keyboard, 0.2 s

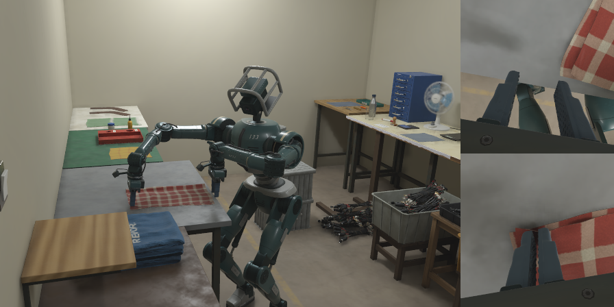R -432 818 1864, -11 99 -4, -30 0 95, 5. L -52 761 1877, -4 100 3, -29 -4 96, 39. Base. Camera 1639, 1 29 96, 100 -2 0

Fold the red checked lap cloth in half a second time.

R> d1 r16 s1 z11
